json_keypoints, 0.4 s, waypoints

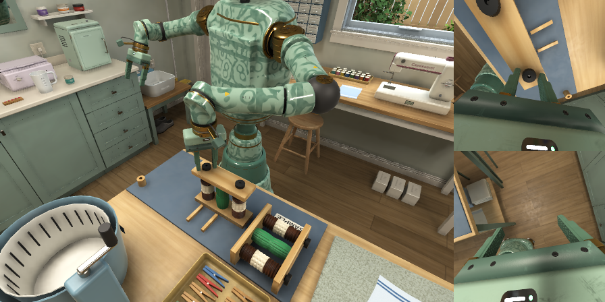R 434 -270 220, 43 8 -90, 19 -98 0, 110. L 451 346 164, 1 1 -100, 93 -36 1, 37. Base. Camera 728 828 650, -46 -64 -62, -81 59 0
{"right": {"points": [382.3, -279.9, 328.1, 421.3, -206.3, 219.9, 446.4, -333.8, 220.3]}, "left": {"points": [450.1, 345.7, 284.5, 478.2, 336.1, 164.7, 424.6, 356.7, 164.2]}, "base": [0.0, 0.0, 0.000]}

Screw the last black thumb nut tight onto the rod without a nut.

{"right": {"points": [382.4, -280.0, 328.0, 421.3, -206.4, 219.8, 446.4, -334.0, 220.2]}, "left": {"points": [449.5, 345.0, 284.1, 475.3, 360.6, 164.4, 425.9, 331.4, 163.7]}, "base": [0.0, 0.1, 0.000]}
